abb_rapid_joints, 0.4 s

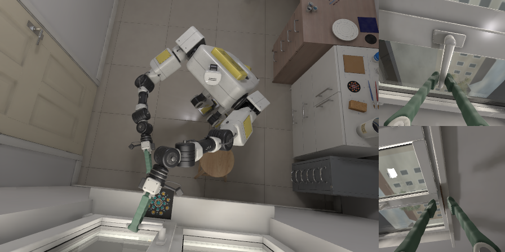R joints 118 5 -58 75 -22 -10 -22, 823 198 1029, 50 87 0, 0 0 -100, 30. L joints 165 9 -49 27 -17 -61 -40, 925 379 1468, 89 46 0, 0 0 100, 15. Torso joints 165. Camera 706 385 2235, -17 -20 -96, -77 64 1
T_ROB_R: MoveAbsJ [118.2,5.4,-58.1,74.9,-22.3,-9.5,-22.0], vmax, fine, tool0;
T_ROB_R: g_MoveTo 30.0;
T_ROB_L: MoveAbsJ [165.2,8.8,-48.8,26.9,-16.6,-61.0,-39.7], vmax, fine, tool0;
T_ROB_L: g_MoveTo 15.3;
Set_torso [164.8];

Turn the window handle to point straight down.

T_ROB_R: MoveAbsJ [118.2,5.3,-58.1,74.7,-22.3,-9.4,-22.1], vmax, fine, tool0;
T_ROB_L: MoveAbsJ [166.1,7.9,-49.2,23.1,-16.8,-58.9,-42.2], vmax, fine, tool0;
T_ROB_L: g_MoveTo 1.0;
